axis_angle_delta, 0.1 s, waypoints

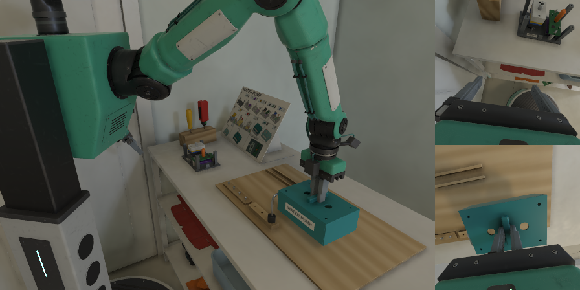R 63 -694 163, -1 0 -100, -77 -63 1, 13. L 450 35 96, 33 -41 -85, -78 -62 0, 110. Base. Camera -644 -571 610, 90 19 -40, 20 -98 -3

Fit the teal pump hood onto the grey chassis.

right position: 1.9 1.8 5.8; rotation: -0.02 0.12 -0.99 0.8; gripper: 0.0
left position: 0.0 0.1 0.0; rotation: -0.18 0.98 -0.02 0.9
base: 0.0 0.0 0.0
